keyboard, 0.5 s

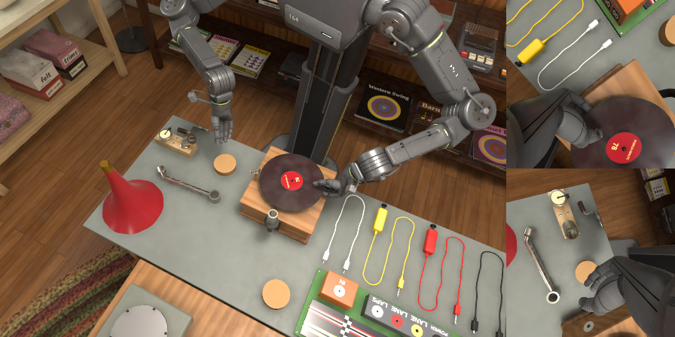R -86 817 599, 1 67 -74, -1 74 67, 19, tips 12 23 105, 18 55 106, 3 55 105, -10 55 102, -23 57 92. L 222 841 450, -81 50 30, -46 -87 19, 20, tips 12 -23 104, 18 -55 105, 3 -56 104, -11 -55 102, -23 -55 92. Base. Camera 989, 3 85 52, 100 -3 0

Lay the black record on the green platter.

L> d18 f10 s7 x1 middle 0 6 0 ring 1 -1 0
